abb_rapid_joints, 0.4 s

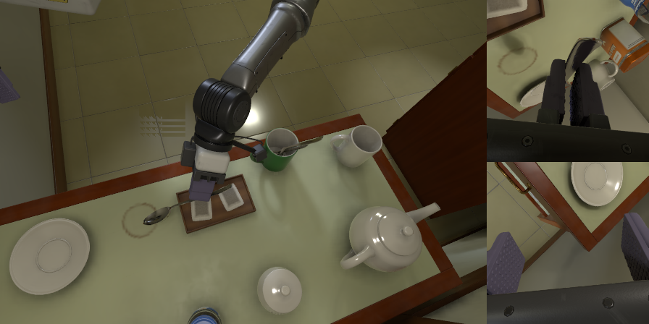R joints 146 -4 -130 118 -99 21 41, 420 107 245, 44 39 -81, 90 -10 43, 94. L joints 104 90 -112 117 -107 44 -47, 481 461 139, 63 -15 -76, 77 21 60, 10. Torso joints 240. Base. Camera 641 508 635, -42 6 -90, -9 99 10
T_ROB_R: MoveAbsJ [145.6,-4.3,-130.0,118.3,-99.4,20.9,41.0], vmax, fine, tool0;
T_ROB_R: g_MoveTo 94.0;
T_ROB_L: MoveAbsJ [103.9,89.9,-112.1,117.3,-106.9,44.0,-46.8], vmax, fine, tool0;
T_ROB_L: g_MoveTo 9.5;
Set_torso [240.0];
Set_base [0.0,0.0,0.0];

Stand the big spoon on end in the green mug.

T_ROB_R: MoveAbsJ [145.9,-4.3,-130.0,118.3,-98.7,20.9,40.4], vmax, fine, tool0;
T_ROB_L: MoveAbsJ [109.0,100.0,-104.3,125.8,-118.7,67.4,-59.9], vmax, fine, tool0;
T_ROB_L: g_MoveTo 0.4;
Set_torso [238.4];
Set_base [-0.1,-0.2,0.0];
